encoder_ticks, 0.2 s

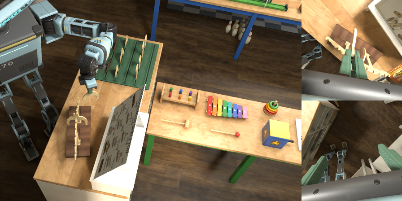R joints -2 131 33 104 127 -84 33, 434 -345 373, 0 0 -100, 0 -100 0, 110. L joints 116 44 -79 100 96 -105 134, 492 229 290, -1 1 -100, 97 -23 -1, 5. Torso joints 454. Base. Camera 1369 -210 1567, -41 42 -81, 61 79 9
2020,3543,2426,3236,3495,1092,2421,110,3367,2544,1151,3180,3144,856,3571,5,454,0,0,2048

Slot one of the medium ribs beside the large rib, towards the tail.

2017,3543,2425,3236,3495,1094,2420,110,3413,2446,1106,3093,3162,879,3502,0,455,0,0,2048
